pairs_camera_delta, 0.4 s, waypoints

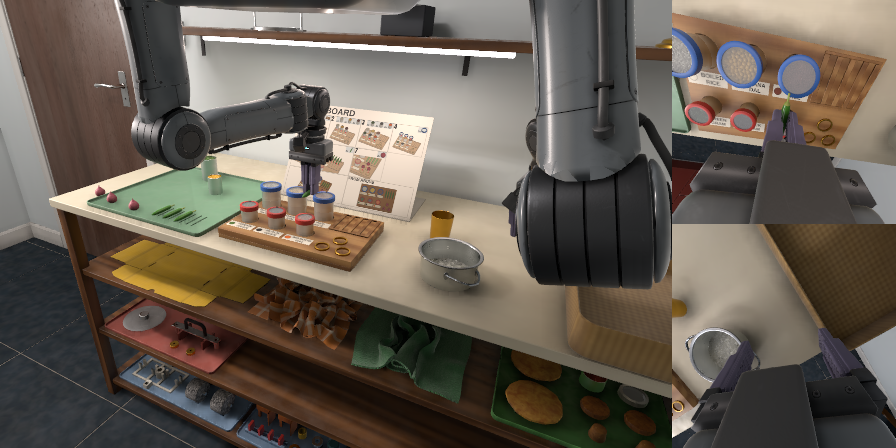R 374 26 738, 22 76 62, 66 35 -66, 94. L -62 -89 1021, -3 90 43, 91 21 -36, 9. Base. Camera 1289, 3 -90 -43

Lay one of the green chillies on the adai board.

R: position x=+1 y=+0 z=+0 | L: position x=+111 y=+26 z=-5 rotation rx=+0.1 ry=+0.6 rz=+0.1 grip=-2 | base forward=+0 left=+1 turn_left=+0.0
